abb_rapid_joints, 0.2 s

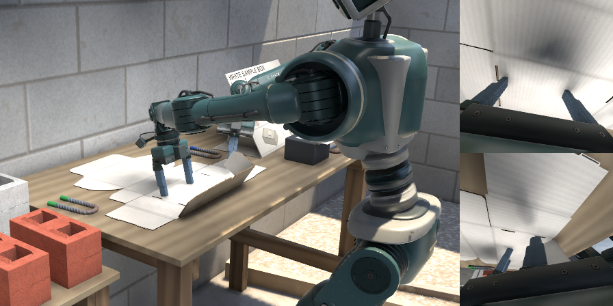R joints 89 43 -112 84 -56 60 -96, 476 -166 836, -16 46 -87, -86 -50 -11, 0. L joints 75 3 -92 44 -89 88 -138, 523 40 797, -25 0 -97, 1 -100 0, 110. Torso joints 372. Base. Camera -424 1324 1398, 50 -82 -30, -85 -53 4
T_ROB_R: MoveAbsJ [88.6,43.0,-112.3,83.8,-56.3,59.6,-95.8], vmax, fine, tool0;
T_ROB_R: g_MoveTo 0.0;
T_ROB_L: MoveAbsJ [74.9,2.9,-92.0,44.4,-88.8,88.1,-137.9], vmax, fine, tool0;
T_ROB_L: g_MoveTo 109.8;
Set_torso [372.0];
Set_base [0.0,0.0,0.0];

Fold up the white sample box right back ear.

T_ROB_R: MoveAbsJ [88.7,39.3,-111.7,77.8,-58.5,64.3,-104.2], vmax, fine, tool0;
T_ROB_R: g_MoveTo 0.2;
T_ROB_L: MoveAbsJ [73.6,2.3,-92.4,43.0,-88.8,87.2,-139.3], vmax, fine, tool0;
T_ROB_L: g_MoveTo 110.0;
Set_torso [370.6];
